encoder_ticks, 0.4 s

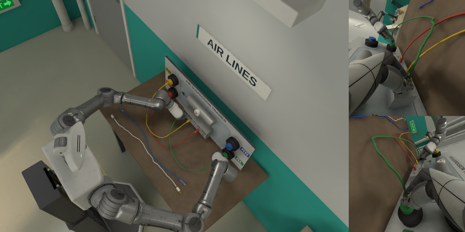R joints 44 53 -42 82 98 -51 -87, 748 -296 886, 52 7 -85, -8 100 4, 2, tips 16 38 135, 17 62 137, 7 49 67, -11 47 60. L joints 49 36 -52 88 67 -45 -54, 751 82 877, 53 -4 -85, 5 100 -1, 3, tips 16 -35 136, 17 -59 136, 7 -49 68, -11 -47 60. Torso joints 760. Base. Camera 131 -603 2493, 31 39 -87, 80 -61 1
2550,2652,1572,2979,3165,1471,1053,2,16,38,135,17,62,137,7,49,67,-11,47,60,2608,2458,1457,3050,2806,1535,1429,3,16,-35,136,17,-59,136,7,-49,68,-11,-47,60,760,0,0,2048

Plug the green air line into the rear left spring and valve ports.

2498,2652,1591,3020,3121,1565,1000,0,27,64,125,23,34,126,7,49,68,-11,47,59,2558,2453,1458,3073,2685,1615,1426,0,21,-67,124,23,-31,124,7,-49,68,-11,-47,60,760,0,0,2048
